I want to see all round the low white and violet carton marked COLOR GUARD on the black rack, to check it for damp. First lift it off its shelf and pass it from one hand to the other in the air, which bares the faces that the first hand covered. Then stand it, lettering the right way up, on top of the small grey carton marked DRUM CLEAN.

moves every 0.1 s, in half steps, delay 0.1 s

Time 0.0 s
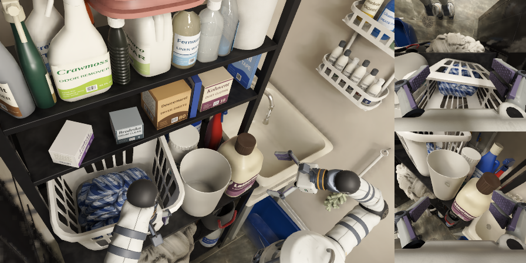C551 R590714383427555540529472592120e682729364 L490714328500600500415500447120e480686268

hold
L498500504502490496500
L497498510507474490500
L493494515511460482500
L490492517514452478500
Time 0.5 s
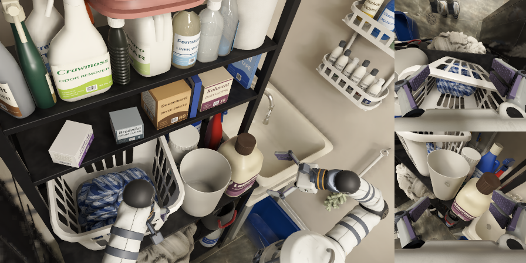C551 R590714383427555540529472592120e682729364 L490714330505600503422506438120e480686268

L489492518515448477500
L487492519516446478500e476524488
L487490519516446478500e467536492
L484488519514448478497e466540495
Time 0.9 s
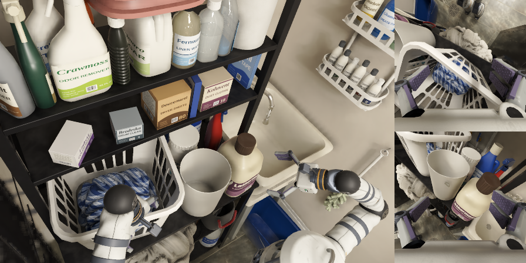C551 R590715383426555540529472592120e682729364 L487712333516597518452523415120e477689265

L483486520515446477500e473532490
L483486520515446477496e478528486
L481484519515446477500e481526487
L476478518515446477500e483524487
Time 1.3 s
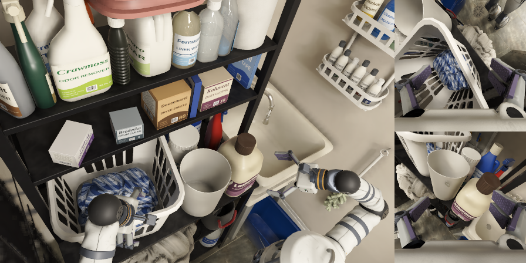C551 R590714383426555540529472592120e682729364 L484709337522591534492537407116e472696263

L471474518514446475500e488520487
L469470518512446476500e490516493
L462462515511442475500e495508496
L452452515510442473496
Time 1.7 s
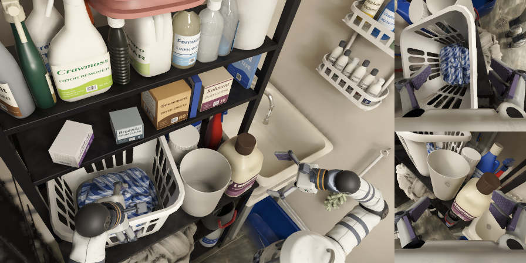C551 R590714383426555540529472592120e682729364 L478704341520584551534543416116e469700261

L442440512506442474500
L432428512503444473494
L428424513506444471500
L429428515512444469500
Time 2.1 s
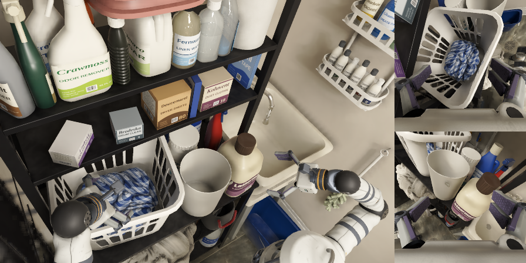C551 R590714383427555540529472592120e682729364 L465691344515578560571534439114e472696264

L435434515516448468500
L441442518519452469500
L446450522522456469500
L452454523526460468497
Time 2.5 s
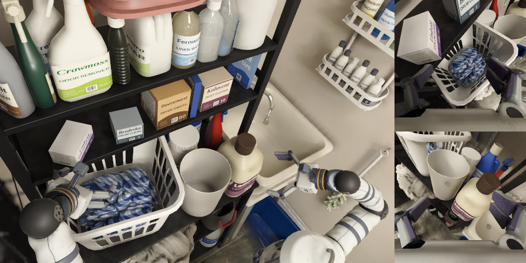C551 R590714383427555540529472592120e682729364 L453678347509568572594518471110e477690272

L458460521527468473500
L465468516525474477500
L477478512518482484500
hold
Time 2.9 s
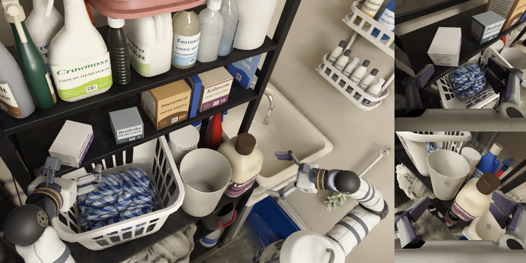C551 R590714383427555540529472592120e682729364 L445671350505554584600501494107e478689274

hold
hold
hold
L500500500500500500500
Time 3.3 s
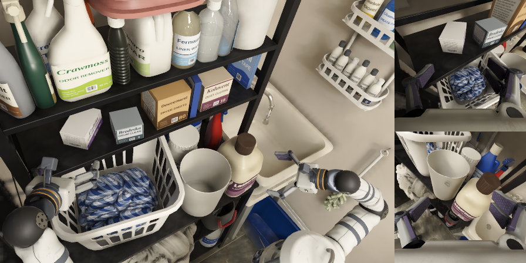C551 R590714383426555540529472592120e682729364 L444670351503552585600500496107e477690273

L498500504
L495506524507500500500
L491510546517502500500
L485516565524504500500e467540502
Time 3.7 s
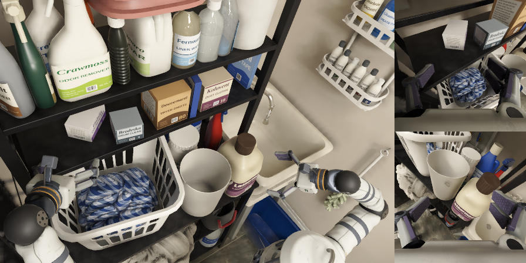C551 R591714383426555540529472592120e682729364 L443671354504549587600500496107e477690273

L484516576528506497500
L486518582528506497500
L488516585528506497497
L491514576524504500497
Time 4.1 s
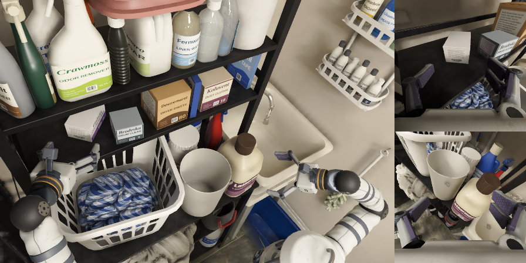C551 R590714383427555540529472592120e682729364 L441675369508534594600499492107e472698276

L493510565519504499500
L496506550513504501497
L500504537507504500500
L500502520504500499500
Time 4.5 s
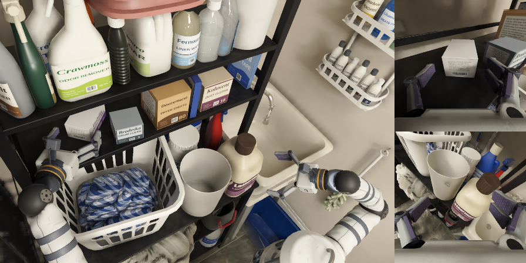C551 R590714383427555540529472592120e682729364 L440676381511523597599500489104e472702285

hold
hold
hold
hold
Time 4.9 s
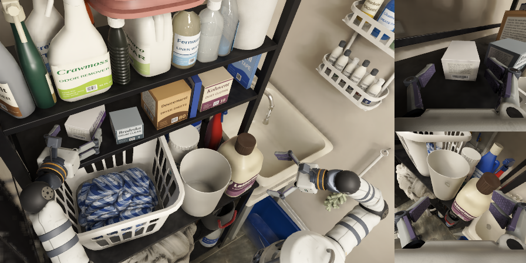C551 R590714383427555540529472592120e682729364 L440677383511521597599500489104e472702287

hold
L500500500
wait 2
L503500515503500500500
L508500529
L510500535503498500500
L508500529
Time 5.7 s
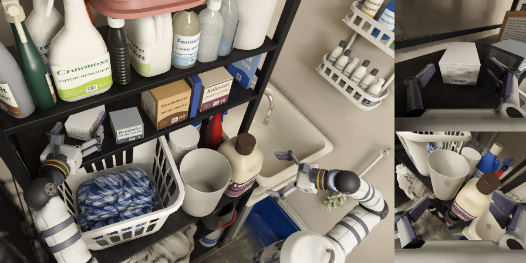C551 R590714383427555540529472592120e682729364 L441677387511520597599500489104e473702289

L503500515502498499500
hold
hold
hold
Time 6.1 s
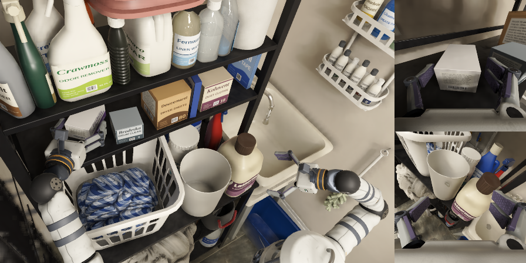C551 R590714383427555540529472592120e682729364 L441677389510519598599500490104e475702292

L500500500500500500460
L500500500500500500460
L500500500500500500460
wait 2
L500500500500500500464
hold
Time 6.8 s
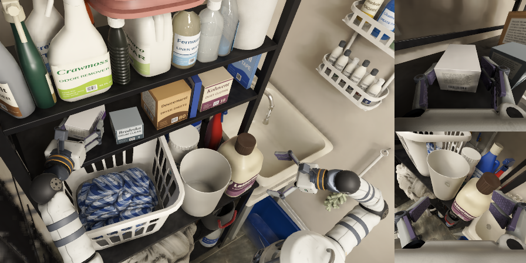C551 R590714383427555540529472592120e682729364 L441677389510519598599500490073e474702292

hold
hold
hold
R486494491501496504500 L500494493
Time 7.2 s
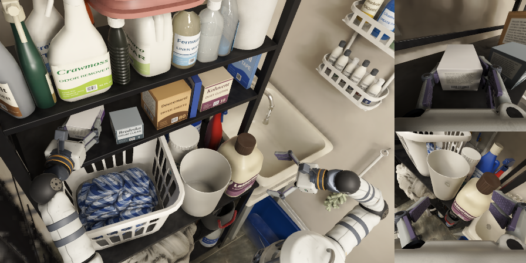C551 R590714383427555540529472592120e682729364 L441677389510519598599500490069e474702292

R461486474503490510500 L501484477
R437476457504482519496 L502476452501496502500
R421466449503476525500 L508478423501494502500e461510395
R418462448503474528494 L515482402500494500500e460512388
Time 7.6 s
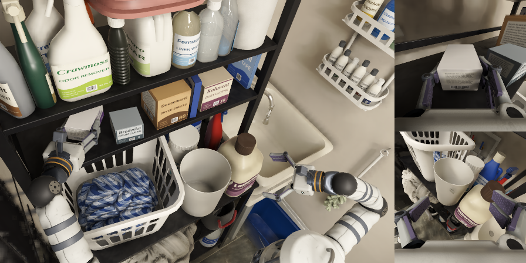C551 R583712379421549536525473593120e681727366 L441674385508519598600500492068e472701286

R419460453500472527500e472480526 L520482394497498502500
R423458459498470528500 L529476400491508504500
R431458466497470527500 L541466413485520506500
R436456473497470527496 L559464432481528504500
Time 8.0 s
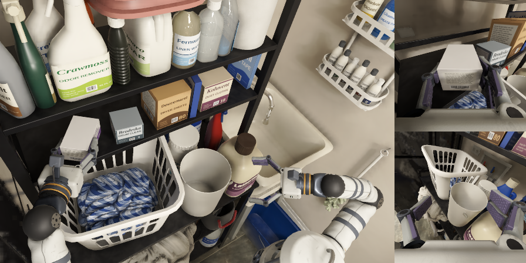C551 R567704369408534520512476596114e675722371 L445670365506521598600502493068e467703266

R439456478494468526500 L580472450480530500500
R443456482492468526500 L593482462479530495500
R446456487489468523500 L604488469480532493500
R450454492488468521497 L608492476481532494500
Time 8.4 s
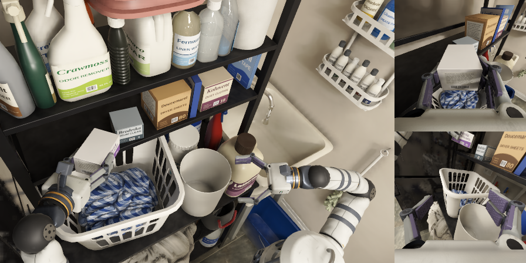C551 R554695364402519498495480598110e668719376 L459665353524534591597500475068e471696265

R453454497490468520500 L610496482486534498500e509488513
R457454502489468518500 L612496488493534500500e504496512
R462454505487468517500 L611496493497534502500e504498512
R464454509485468516496 L614496496502536503500
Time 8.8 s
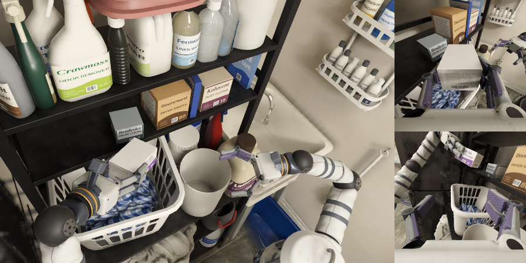C551 R544686363403506475475486596107e657719383 L481663349543541580589495455068e473694267

R467452512485468516500 L613496499509538506500
R469454515485468513500 L600498504514534505500
R470454517484466512500 L584498506514528502500
R474458519484468509500 L560496504511520502500
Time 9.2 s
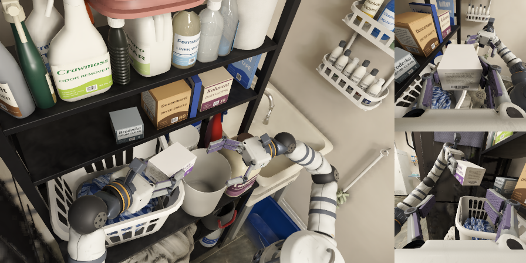C551 R538677365411494454454492589103e640724391 L503663349559540570576501435068e474694269

R480464517486472508500 L528498502
R487474512489480505497 L509498499
hold
R498496501
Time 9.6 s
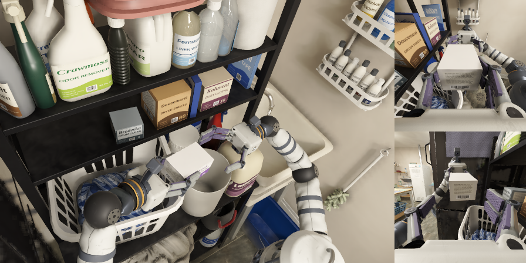C551 R533670368423485438438497578103e625725393 L511663350565538566570505429068e473694270

hold
hold
hold
hold
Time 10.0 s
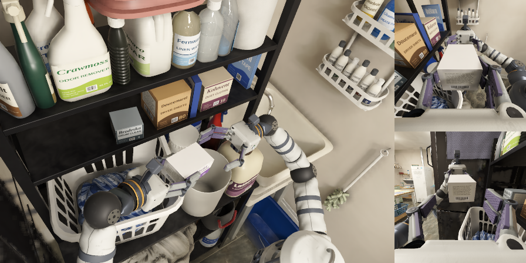C551 R533669369423484438437498578100e624726393 L511663350565538566570505429068e473694270

R479494485501494502497
R456490470501490502494
R439488458503490500500
R441490454503492500500
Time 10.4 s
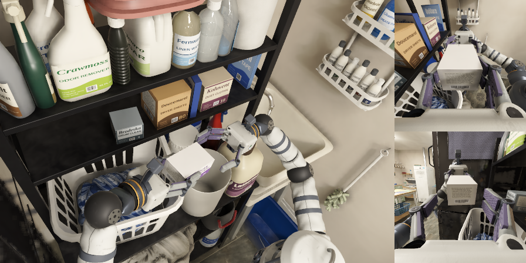C551 R529668366426484435434497575094e619724392 L511663350565538566570505429068e473694270

R455490461
R469492471
R484496485
hold
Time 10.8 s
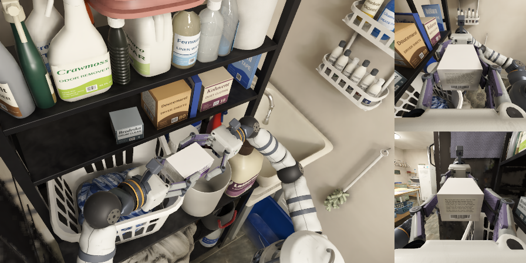C551 R519666358428485432432496573094e609721390 L511663350565538566570505429068e473694270

hold
R501500502498500501466
hold
hold
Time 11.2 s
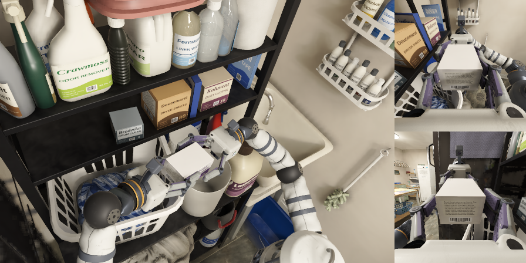C551 R519666357428485432432496573094e609721390 L511663350565538566570505429068e473694270

hold
hold
hold
hold
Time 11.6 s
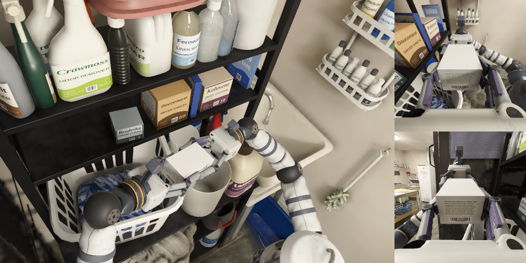C551 R519666358428484432432496573067e609721390 L511663350565538566570505429068e473694270

R499500498500500500492
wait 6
L501500502500500500526
hold
hold
hold
hold
hold
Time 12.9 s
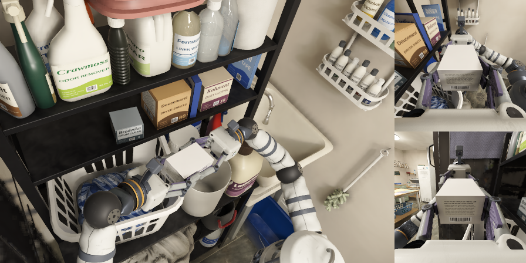C551 R519666357428484432432496573068e609721390 L511662350565538566570505429079e474694270

hold
hold
L490496490
L477488472
R500500500 L464480454e496504488
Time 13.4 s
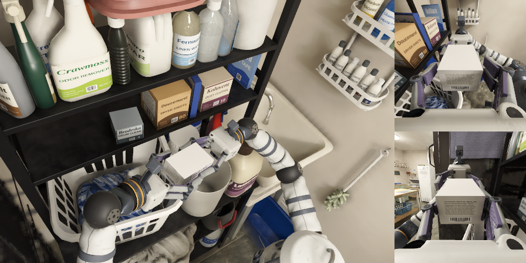C551 R519666357428484432432496573068e609721390 L510662349565538566570505429094e473694269

L458478439
R494498505503506498500 L460482428
R478494511506516495500 L466488419
R469490515510526493500 L473494423
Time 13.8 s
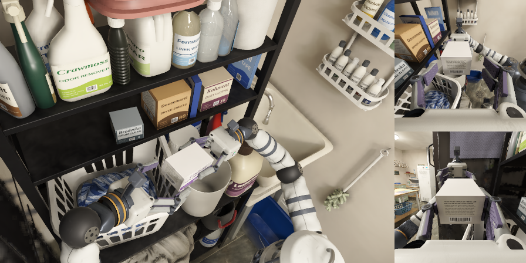C551 R518666358427485433433496574068e609721390 L502658338565537566570505429094e473695265

R464488519511532492500 L482498434
R466486522511538492500 L490500455
R471488518509540491500 L498500477
R477490516507540492500 L501502494
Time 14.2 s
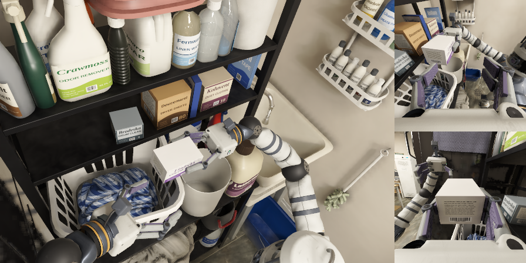C551 R511664361415494448449493585068e612712388 L498657324565537567570505429094e471696258

R481492514507540492500
R485492513506540495500
R489494508506540495500
R494496505504540495500
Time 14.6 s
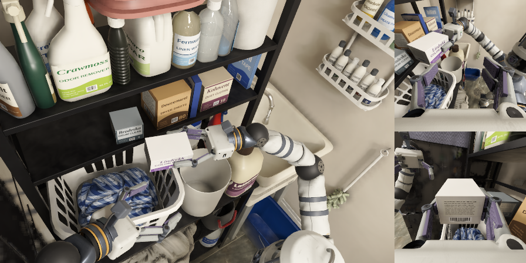C551 R507663364404501473473491596068e618700382 L498658324565538566570505429094e471696257

R498496504504540495500
R499496506502540496500
R499498506504540495500e519436424
R498496507502542496500e497462452
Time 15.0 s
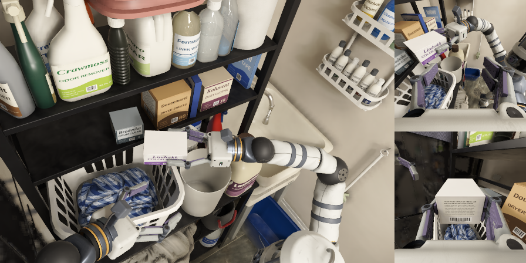C551 R505663365400504500499489599068e626683369 L498658324565538566570505429094e471696257

R493494510500542497500e479480471
R488490511498540501500e467484475
R483492515498540501500e457486475
R477488519497540502500e444486471
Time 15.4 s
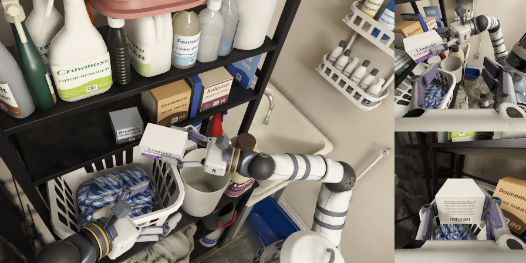C551 R504662367404507528527488596068e623678361 L498658324565538566570504429094e471697257

R468488524494540505500e430492472
R452490533493538508500e412504478
R436488541493538510500e391522483
R424490553494534512500e375538485
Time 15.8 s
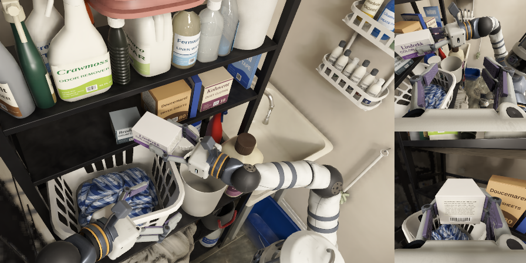C551 R498660372415507552552492585068e609676356 L498658324565538566570505429094e471696257

R414496562495526511500e375548475
R415500564499516508500
R427502556499510506500
R451502538
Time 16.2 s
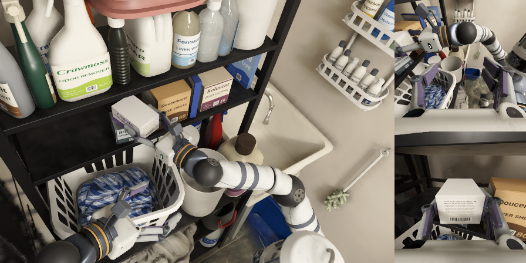C551 R481659384426506567567499574068e584685350 L498658324565538566570505429094e471696257

R476502518
hold
hold
R500500500501500502500
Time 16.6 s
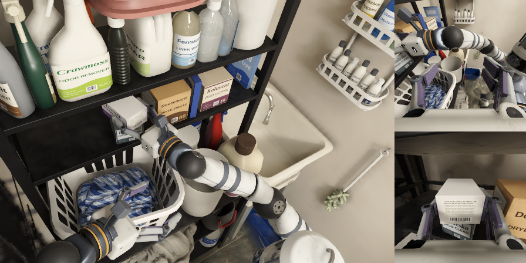C551 R475659389427505568568500573068e575691345 L498658324565538566570505429094e471696257

hold
hold
R501506502
R503512500
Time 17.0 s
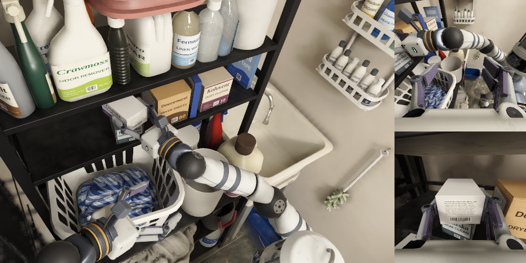C551 R474659389427504568569500573068e575691345 L498658324565538566570505429094e471696257

R503514500503500500500
R501510502
R500506500500500500500
hold
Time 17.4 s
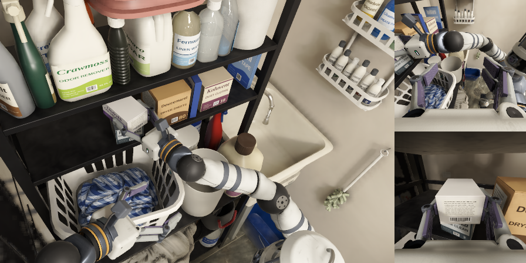C551 R475662389427503569569500573068e577690348 L498658324565538566570505429094e471696257

hold
R500500500
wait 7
R500500500500500500522
hold
hold
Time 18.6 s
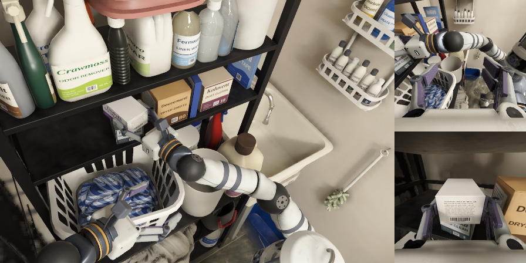C551 R475662389427503568569500573068e577690348 L498658324565538566570505429094e471696257

hold
hold
hold
hold
R507500492
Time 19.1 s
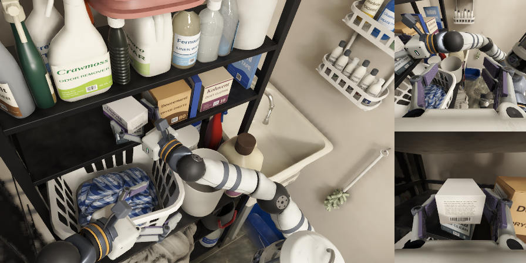C551 R475662389427503568569500573090e577690348 L498658324565538566570505429094e471696257

R519502481
R537500466500498500500
R552500452499496498500
R562496442499492498500e568474535
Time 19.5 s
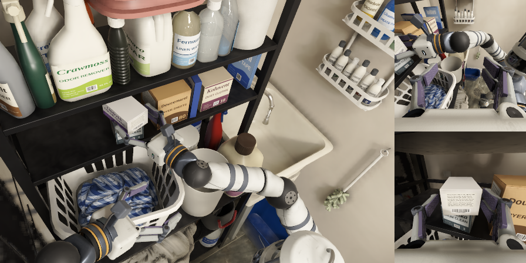C551 R480662384427503568568500573090e583687351 L498658324565537566570505429094e471696257

R566494437499488498500e565488545
R560492446499484498500e556498546
R545490460499480498500
R527492476499484498500
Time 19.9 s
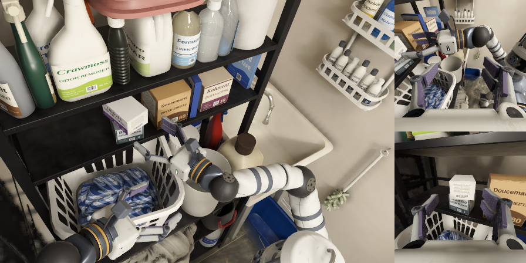C551 R492661372421503561561499579090e596683359 L498658324565538566570505429094e471696257

hold
R499500496
R499500498
hold
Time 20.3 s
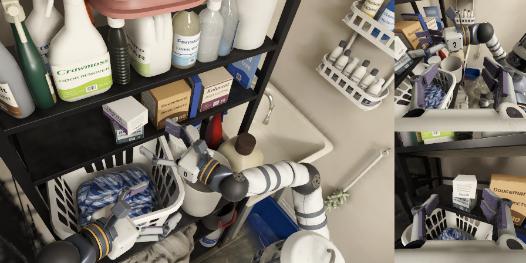C551 R494660370418503557557499582090e600683361 L498658324565538566570505429094e471696257

hold
hold
hold
hold
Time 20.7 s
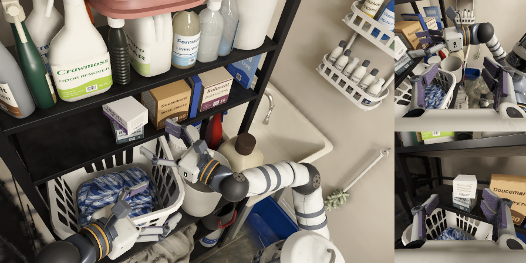C551 R495660370418504557557499582090e600683361 L498658324565538566570505429094e471696257

hold
hold
hold
hold
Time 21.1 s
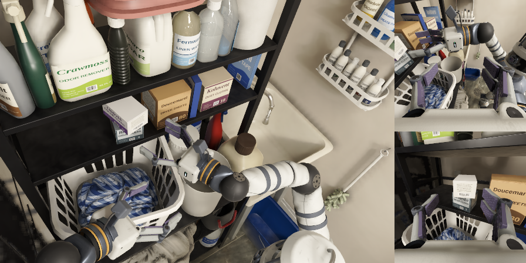C551 R495660370418504557557499582090e600683361 L498658324565538566570505429094e471696257

done
